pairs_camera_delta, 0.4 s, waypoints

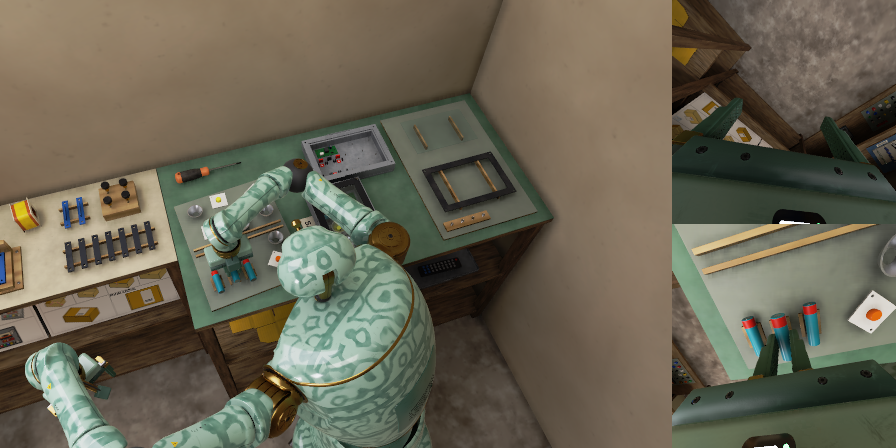R -274 122 1429, -5 53 85, 91 -33 26, 17. L -557 385 1214, -4 53 85, -56 69 -46, 110. Base. Camera 2138, 5 -53 -85

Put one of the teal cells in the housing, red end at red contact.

R: position x=+49 y=-80 z=+5 rotation rx=-0.3 ry=+0.1 rz=-0.3 grip=-8 | L: position x=+0 y=+0 z=+0 rotation rx=-0.3 ry=-0.3 rz=+0.6 | base forward=+0 left=+0 turn_left=+0.0
